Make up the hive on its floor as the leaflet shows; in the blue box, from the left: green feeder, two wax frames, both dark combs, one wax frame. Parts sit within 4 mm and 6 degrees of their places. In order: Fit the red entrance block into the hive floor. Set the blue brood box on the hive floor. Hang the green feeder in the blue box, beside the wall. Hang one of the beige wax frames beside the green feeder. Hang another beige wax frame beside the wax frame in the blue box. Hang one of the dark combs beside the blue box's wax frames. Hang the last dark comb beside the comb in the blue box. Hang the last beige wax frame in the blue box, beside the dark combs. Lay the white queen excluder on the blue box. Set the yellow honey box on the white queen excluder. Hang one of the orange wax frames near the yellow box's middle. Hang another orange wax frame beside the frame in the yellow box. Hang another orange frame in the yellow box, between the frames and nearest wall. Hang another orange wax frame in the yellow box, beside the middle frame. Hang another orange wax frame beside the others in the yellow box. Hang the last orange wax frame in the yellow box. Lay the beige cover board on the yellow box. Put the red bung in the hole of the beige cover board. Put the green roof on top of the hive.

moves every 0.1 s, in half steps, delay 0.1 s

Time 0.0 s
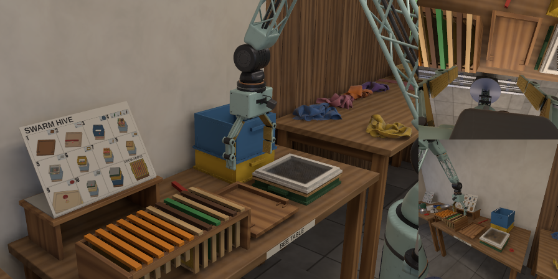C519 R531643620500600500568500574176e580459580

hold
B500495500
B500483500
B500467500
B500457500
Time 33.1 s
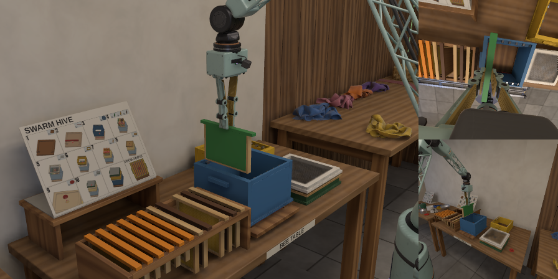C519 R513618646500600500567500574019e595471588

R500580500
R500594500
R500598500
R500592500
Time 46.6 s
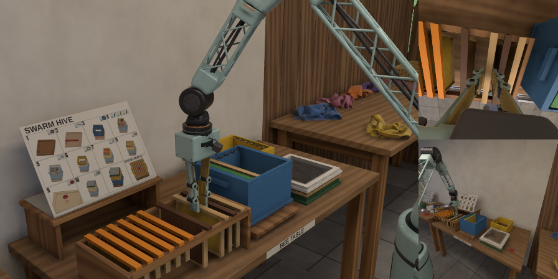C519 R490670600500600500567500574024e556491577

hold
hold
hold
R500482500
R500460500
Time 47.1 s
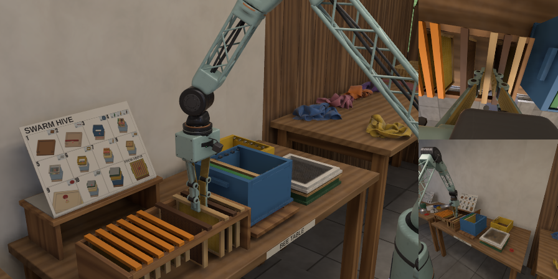C519 R490670600500600500567500574019e557491577

R500428500
R498406499
R500390500
R500384500
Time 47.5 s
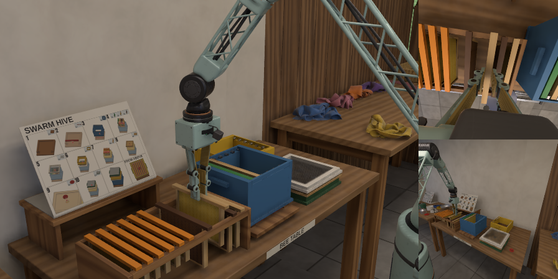C519 R490658600500600500567500574019e564485575

R502384505
R507388513
R522402539
R538422565
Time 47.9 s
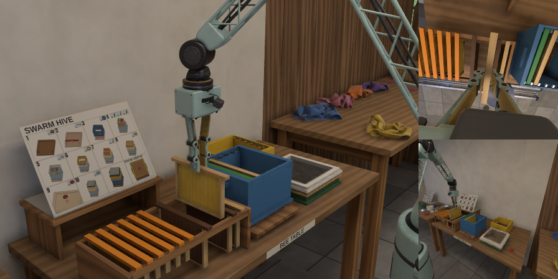C519 R490634601500600500567500574019e578475571

R549442587
R554460594
R559474599
R560484601
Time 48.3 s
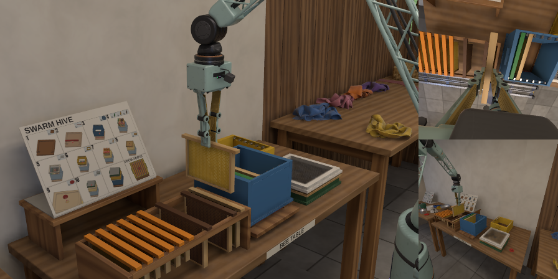C519 R500621617499600499567502574019e589471576

R559490603
R559496603
R560500601
R559504599
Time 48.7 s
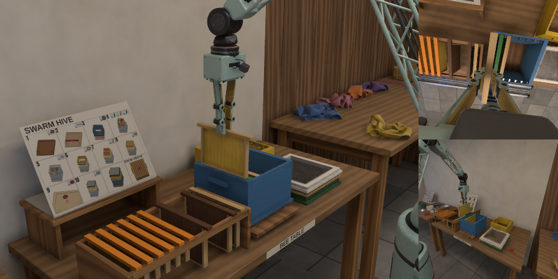C519 R512618637499600498567502574019e595470584

R553504589
R543502572
R530500550
R519500533
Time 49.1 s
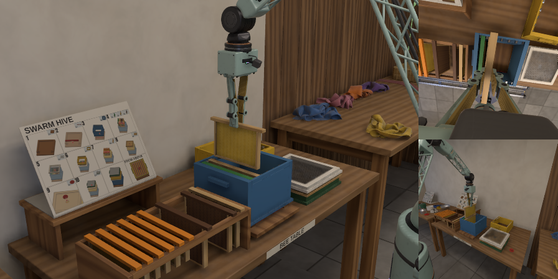C519 R522619654499600498567502574019e599471592

R510500516
hold
R499500502
hold
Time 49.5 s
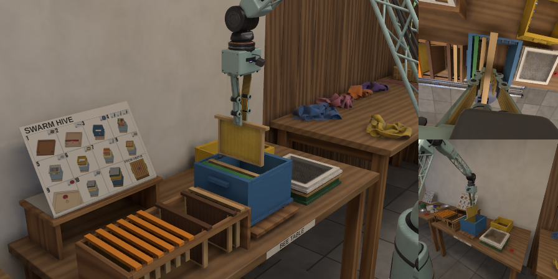C519 R525619660500600500567500574019e600471594

hold
hold
R500516500
R498536499
